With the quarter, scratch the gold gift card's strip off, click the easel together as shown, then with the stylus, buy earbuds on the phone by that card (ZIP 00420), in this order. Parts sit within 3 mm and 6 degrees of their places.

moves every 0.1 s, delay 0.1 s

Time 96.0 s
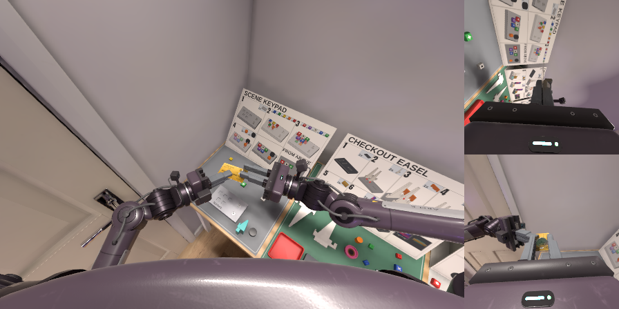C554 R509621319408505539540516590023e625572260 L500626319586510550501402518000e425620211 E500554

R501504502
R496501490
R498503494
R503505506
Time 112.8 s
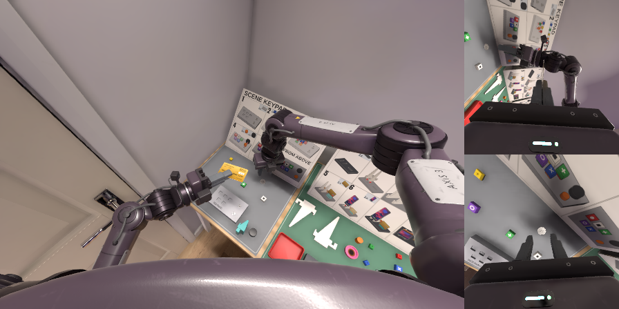C554 R536671346500600501598500519036e586570301 L500626319586509551500402517000e426620210 E500554

hold
hold
R500499499
hold
hold
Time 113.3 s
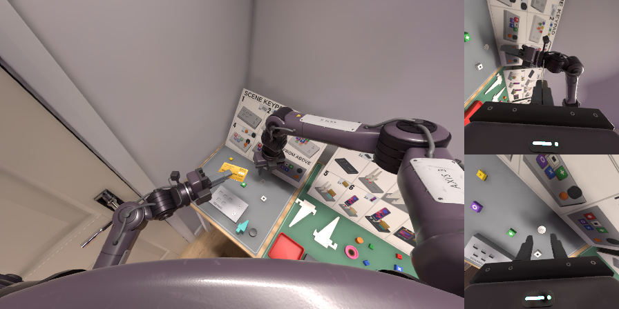C554 R536670345500600500598500519036e586569301 L500626319586509551500402517000e426620210 E500554

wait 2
B497502498
B488506492
R500498497 B476512483
B464519476
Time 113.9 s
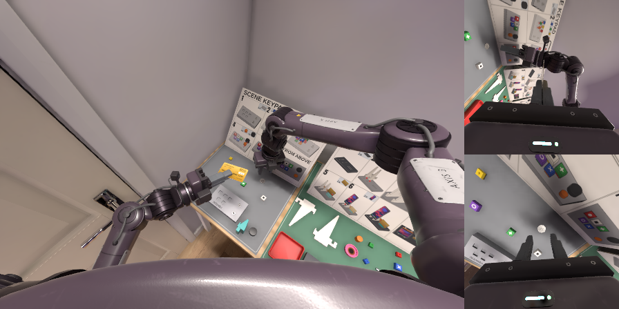C555 R536671345500600500598500519036e586569299 L500626318586509551500402518000e425619208 E500554

B455524470
B450527466
B448528464
B450528465
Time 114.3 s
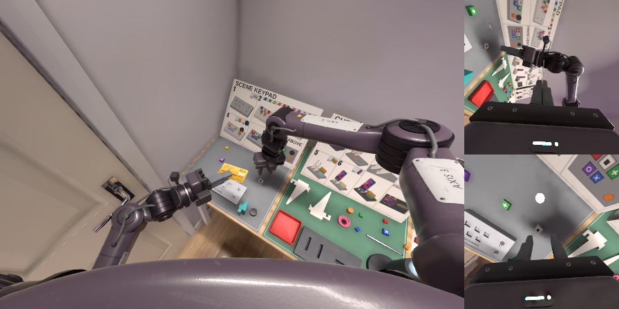C554 R536670344500600500598500519036e586569296 L500625318586509551500401517000e424619207 E500554

B455525468
B462520474
B472514481
B485508489
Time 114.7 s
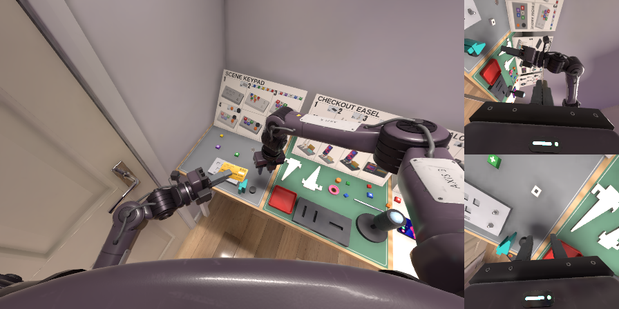C554 R536670346500600500598500519036e587569302 L501626320586509551500401517000e427620212 E500554

hold
hold
hold
hold
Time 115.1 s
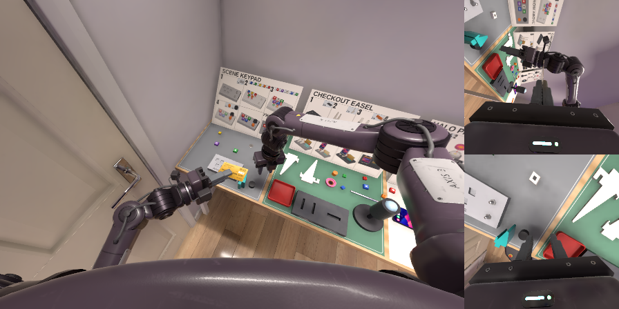C554 R536670346500600500598500519036e586569302 L501626320586509551500402518000e426620211 E500554

hold
hold
hold
hold
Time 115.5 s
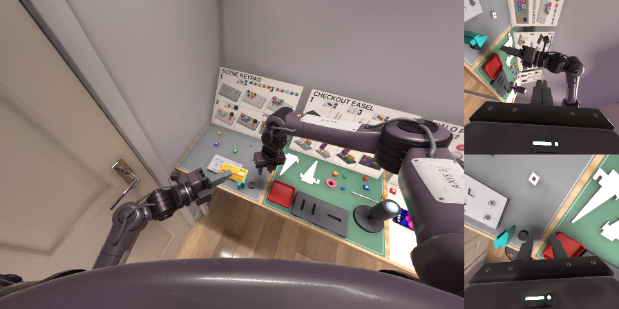C554 R536670345500600500598500519036e586569301 L500626319586509551500402517000e426620210 E500554

hold
hold
R514487487501513502520
R528476475501527504500
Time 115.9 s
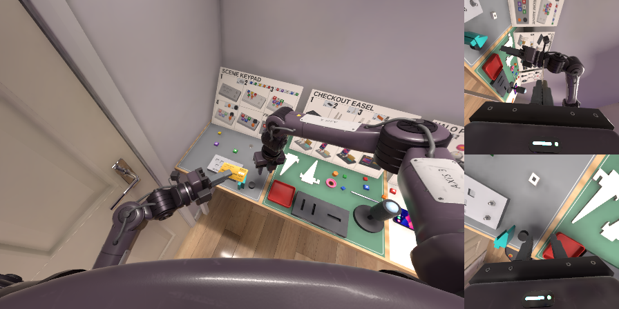C554 R536670345500600500598500519036e586569301 L500626319586509551500402517000e426620210 E500554

R534476471501532505500
R534482471501532506500
R533488473500532506500
R531492474499533506500
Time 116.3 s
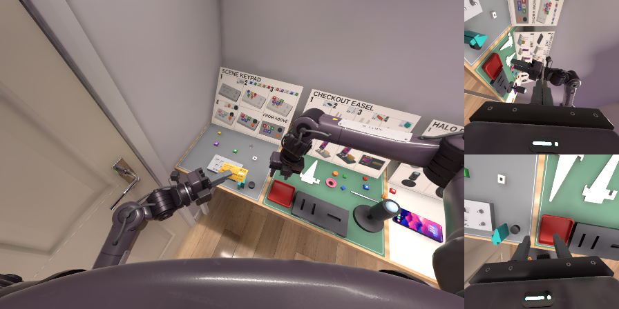C554 R549661335493600504596507475054e607567288 L500626319586509551500402517000e425620210 E500554

R530494474498533506500
R531497473498532507500
R531500473497532507500
R530502473497532507500
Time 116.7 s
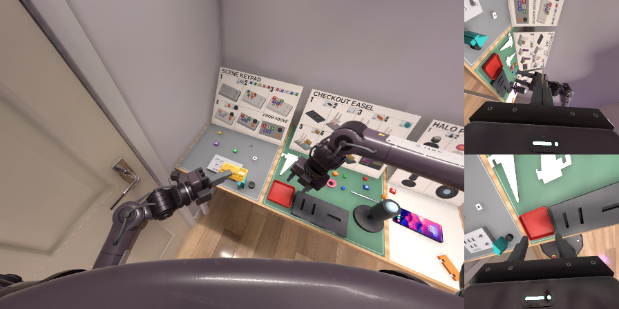C554 R564659323486599507571515431056e623565269 L500626319586509551500402517000e426620210 E500554

R530505474497531507500
R531508474496531508500
R530511474495532508500
R531515474495532508500
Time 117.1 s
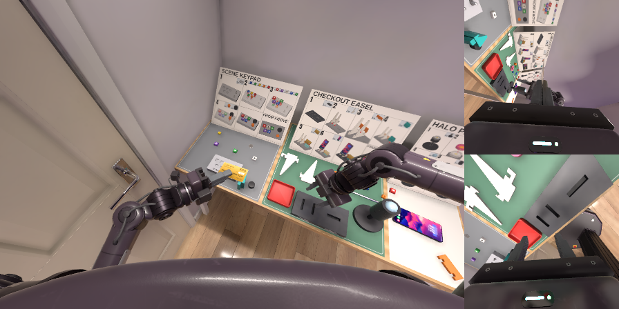C554 R578661312479597510527516405056e630560251 L500626319586509551500402517000e425620211 E500554

R531520473494530508500
R531525473494529508500
R529531475495527508500
R526532477495523507500
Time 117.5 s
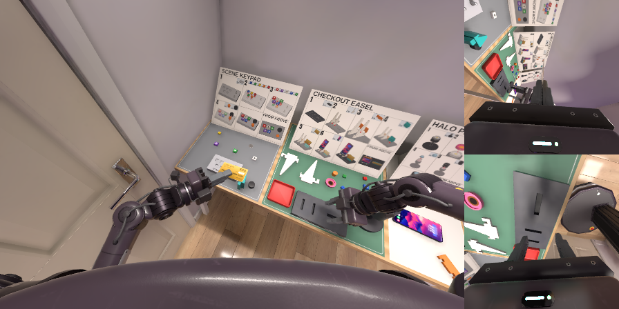C554 R592670301472595513479507403056e633555239 L500626320586509551500402517000e425620211 E500554

R515520486497514504500
R504506495
hold
hold
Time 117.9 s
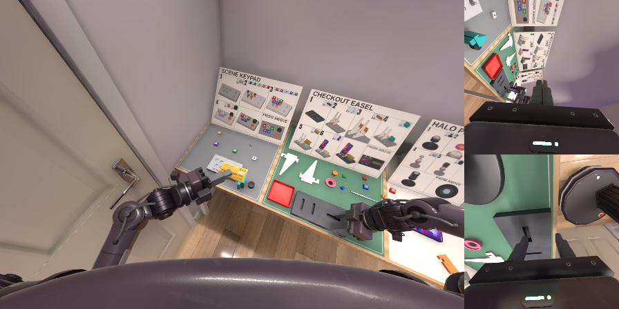C554 R599680295469594515457500410056e632555238 L500626320586509551500402517000e425620211 E500554

hold
hold
hold
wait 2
R498499500
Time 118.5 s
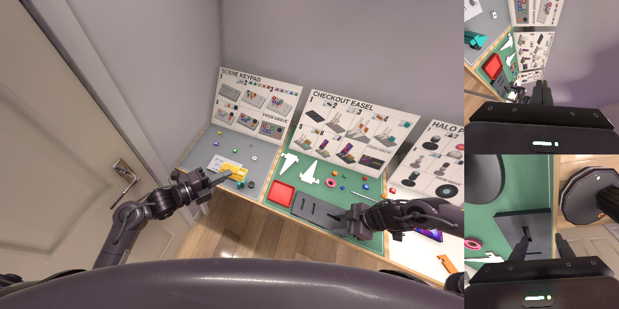C554 R599680295469594515457500410056e632555238 L500626320586509551500402517000e425620211 E500554

hold
hold
hold
R498504499
R497508499
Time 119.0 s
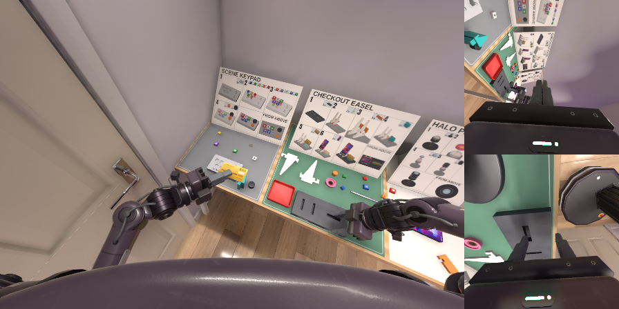C554 R599680295469594515457500410056e633555238 L500626320586509551500402517000e425620211 E500554

R498509499499500500500
R499508499
R499508499
R499507499
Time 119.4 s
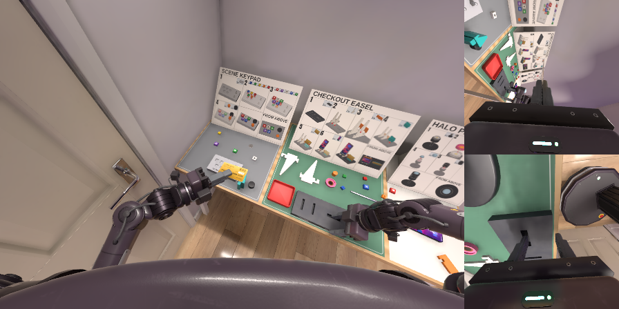C554 R598684295469594514457499410056e632558241 L500626320586509551500402517000e425620211 E500554

hold
R500500499
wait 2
R499499499500500500460
R499499499500500500460
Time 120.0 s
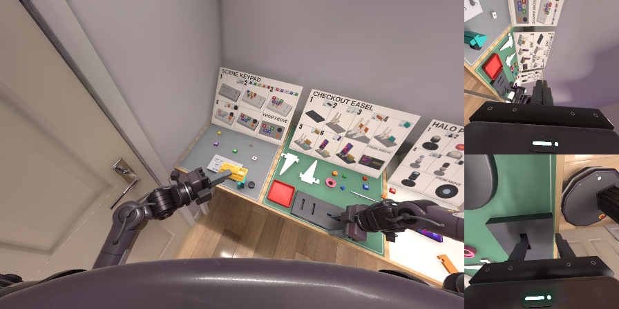C554 R598686295469594514457499410056e632559242 L500626320586509551500402517000e425620211 E500554

R499499499500500500460
R499499499501500500460
R498499498500500500490
R498499498500500500490
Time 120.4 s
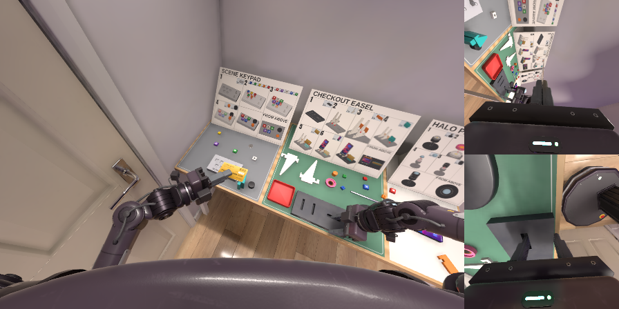C554 R598686295469594514457500410048e632559242 L500626320586509551500402517000e425620211 E500554

R498499498500501500490
R497499497500505500500
R497499496500509500500
R497499496500512500500
R497499496500513500500
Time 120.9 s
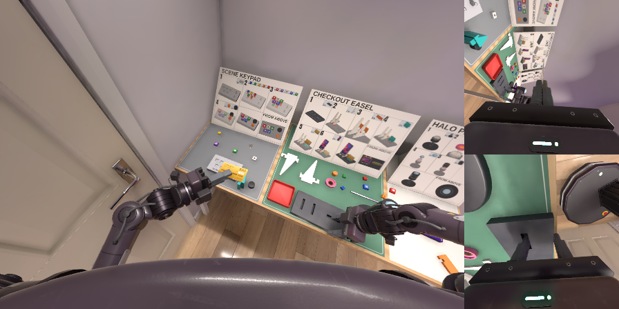C554 R598686294470594517451500413048e632559241 L500626320586509551500402517000e425620211 E500554

R498499497500514500500
R498499498500513500500
R498499497500513500500
R497499497500513500500
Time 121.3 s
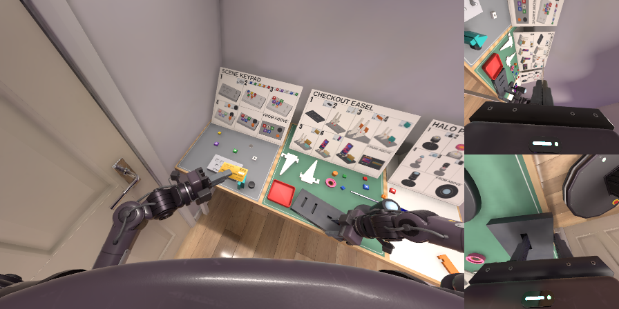C554 R596686293473594522437500422049e632558240 L500626320586509551500402517000e425620211 E500554

R497499498500514500500
R497499498499513500500
R498499498499509500500
R500499499500505500500
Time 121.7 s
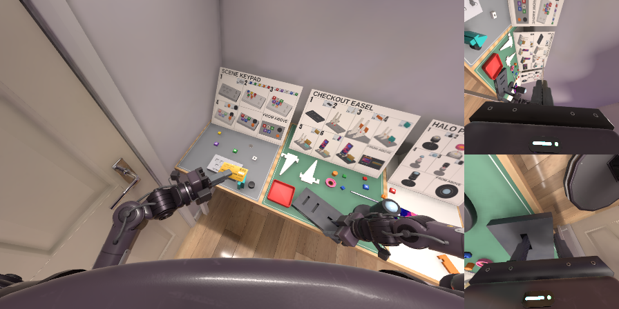C554 R595686293477594525426500433049e632557239 L500626320586509551500402517000e425620211 E500554

hold
hold
R500499498500499500500
R500499497500496500510
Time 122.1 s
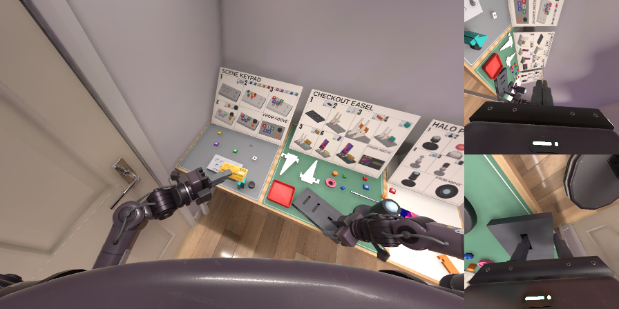C554 R595686293477594526425500434049e633557239 L500626320586509551500402517000e426620211 E500554

R500499497500497500506
hold
hold
R500498500
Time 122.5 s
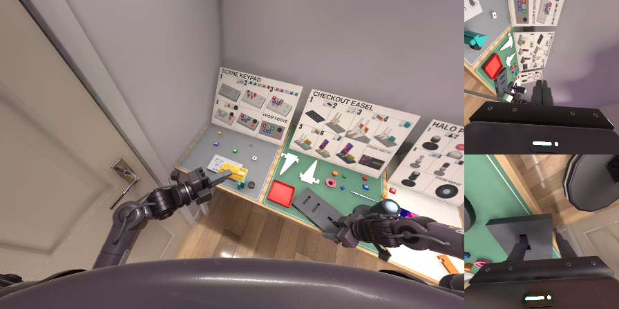C554 R595686292476594525427499432057e633557239 L500626320586509551500402517000e425620211 E500554

R499490500
R499481502501499499494
R499474509501494497500
R499473517501488495500
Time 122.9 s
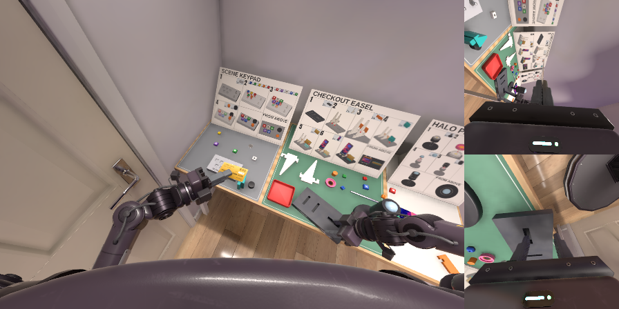C554 R595680293477594525428501430049e633554237 L500626320586509551500402517000e425620211 E500554

R499479529501480492500
R499486538502474490500
R500492542502471490500
R501496541501470489500e495517534
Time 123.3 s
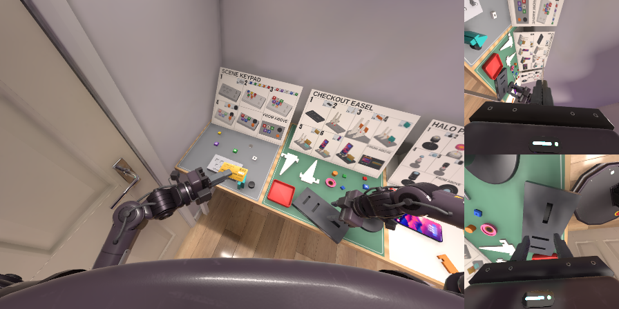C554 R595672307481596521455511411049e633555239 L500626320586509551500402517000e425620211 E500554

R500497539500470489500
R500497540501470490500
R499501538500470491500
R500502539499470491500
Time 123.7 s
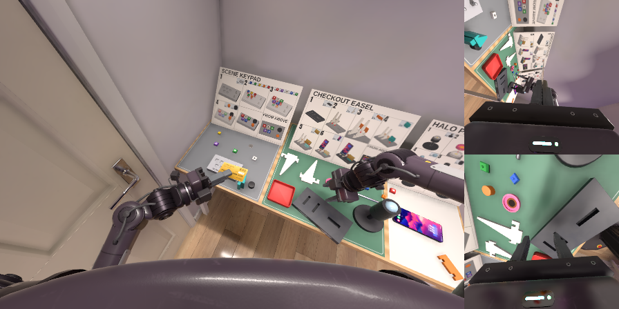C554 R596672325488598514502515401049e629562254 L500626319586509551500402517000e425620211 E500554

R500504540499470491500
R500506540499470492500
R500509540498470492500
R501512539497470492500
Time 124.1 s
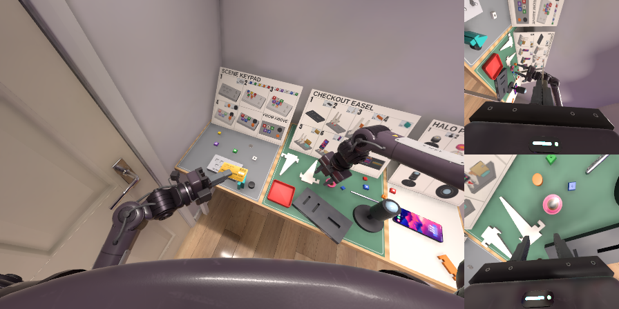C554 R596674343495600508548510413049e620568273 L500626319586509551500402517000e425620211 E500554

R500516537497472494500
R500518535497475495500e445509543
R500511525499483496500e456504531
R500502511501493498500
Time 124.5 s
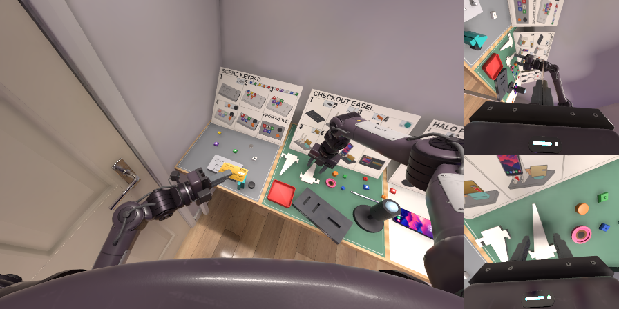C554 R596682359501600502579501439049e600572292 L500626319586509551500402518000e425620210 E500554

hold
hold
hold
hold
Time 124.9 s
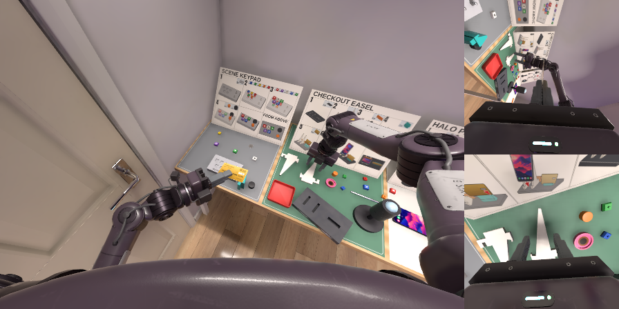C554 R596682360502600503581500441049e596572295 L500626319586509551500402517000e425620210 E500554

hold
hold
hold
R500498498
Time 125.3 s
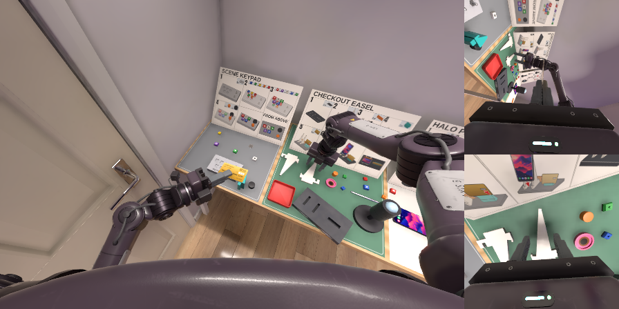C554 R597683360502600503581500441049e596573295 L500626319586509551500402517000e426620210 E500554

hold
hold
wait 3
R499505497
R499511496500500499500
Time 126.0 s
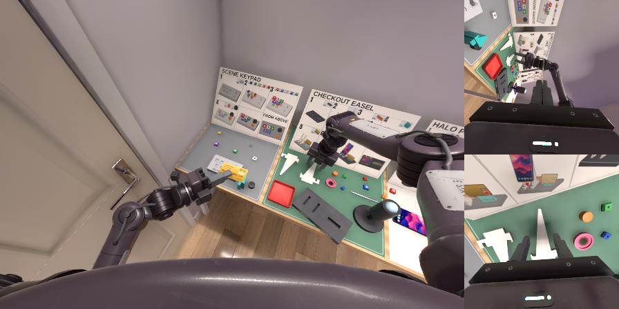C554 R597682360502600503581500441049e596572295 L500626319586509551500402517000e426620210 E500554

R499513497
R499510499
R499506499
hold
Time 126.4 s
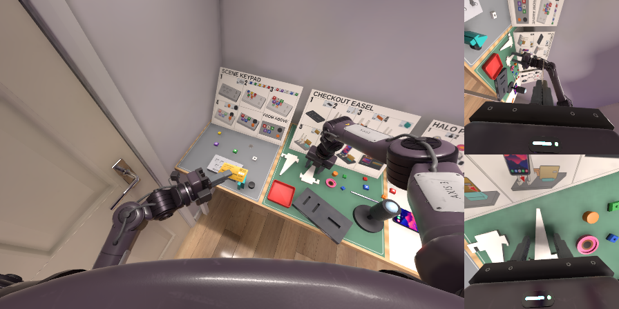C554 R597688360502600503581500441049e593576295 L500626319586509551500402517000e426620210 E500554

hold
R499498498500500500460
R499498498500500500460
R499498498501500500460
hold
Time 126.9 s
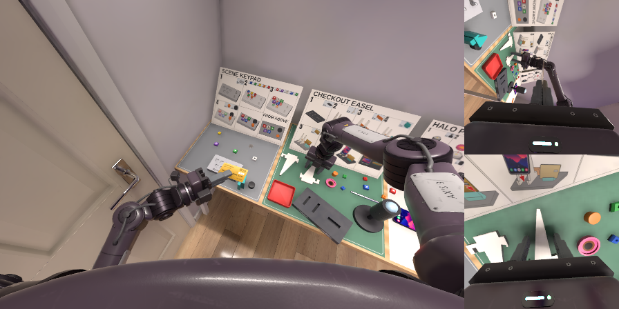C554 R597689360502600503581500441049e592577296 L500626319586509551500402517000e426620210 E500554

R500499499500500500460
R499499499500499500472
R499499498
hold
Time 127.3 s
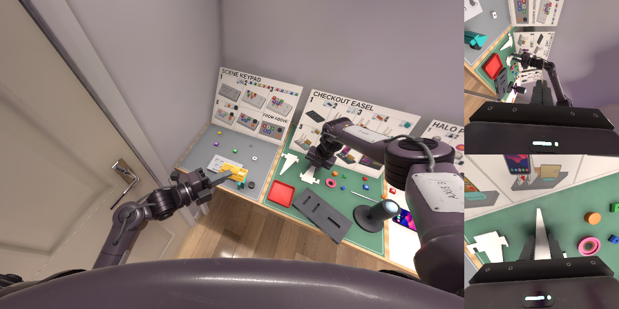C554 R596688360502600503581500442027e593576295 L500626319586509551500402517000e426620210 E500554

hold
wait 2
R499485498
R499470498
R500459499500501500500
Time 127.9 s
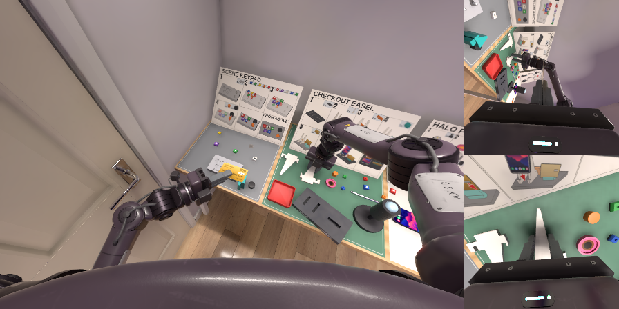C554 R596686359502600503581500442027e595575294 L500626319586509551500402517000e426620210 E500554

R499458498
R499473498
R499491499
hold
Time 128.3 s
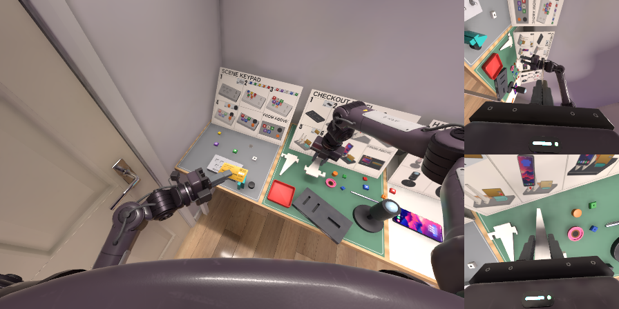C554 R597671360503600504581500441027e603566292 L500626319586509551500402517000e425620210 E500554

hold
hold
hold
B498496500
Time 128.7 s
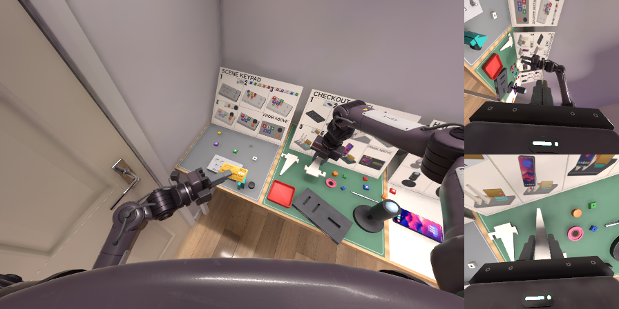C554 R596671360502600503581500441027e603566292 L500626319586509551500402517000e426620210 E500554

B492485500
B485472500
R504499496 B481463500
B480463500
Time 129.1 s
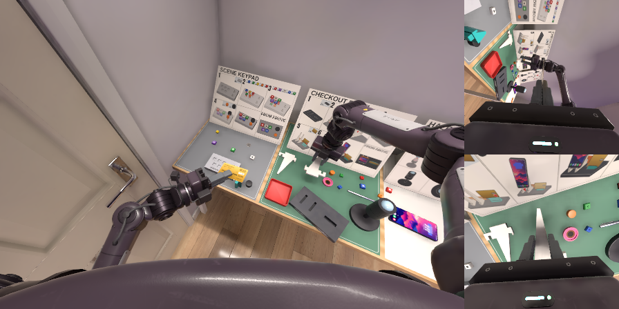C555 R598671359503600503581499441027e606565291 L501626318586508551499402518000e428619209 E500554

B484471500
B492485500
hold
hold
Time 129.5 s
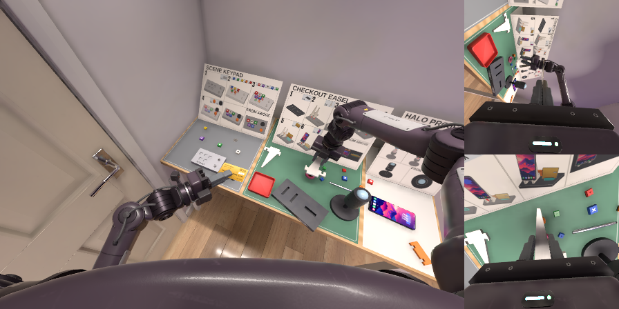C554 R595671361501600504581501441027e599566294 L499625320586509551501401517000e422620212 E500554

hold
hold
R507499495500500501500
hold
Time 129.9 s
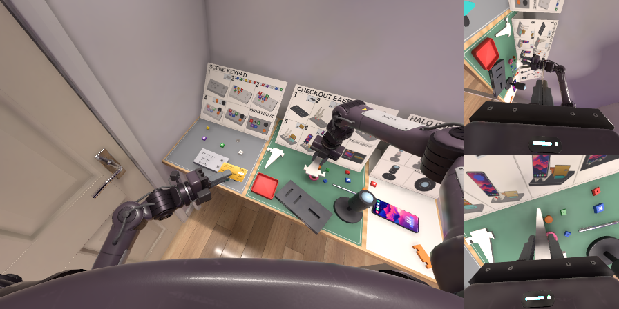C554 R597671359503600503581499441027e604565291 L501626319586509551500402518000e427620209 E500554

hold
hold
hold
R490492486503496503500e521499481
